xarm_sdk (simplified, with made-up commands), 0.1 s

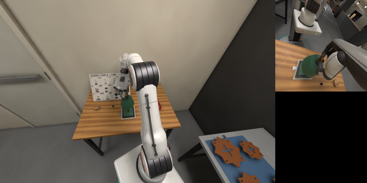R 529 -61 240, 0 1 -100, -74 67 1, 10, tips 24 44 154, 25 86 156, 9 64 89, -14 61 79, -31 59 72. Camera 14 115 797, 64 -36 -68, -49 -87 0
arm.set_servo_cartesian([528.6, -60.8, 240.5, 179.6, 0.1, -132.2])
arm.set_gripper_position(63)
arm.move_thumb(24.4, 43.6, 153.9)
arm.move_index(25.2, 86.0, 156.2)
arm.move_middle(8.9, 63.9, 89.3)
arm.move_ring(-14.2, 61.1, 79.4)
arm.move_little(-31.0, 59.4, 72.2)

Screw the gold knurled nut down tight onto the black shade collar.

arm.set_servo_cartesian([529.0, -60.1, 240.7, 179.8, 0.8, -132.2])
arm.set_gripper_position(0)
arm.move_thumb(25.3, 48.7, 152.5)
arm.move_index(26.1, 80.6, 154.2)
arm.move_middle(8.9, 63.6, 89.1)
arm.move_ring(-14.6, 60.8, 79.5)
arm.move_little(-30.2, 59.0, 72.6)
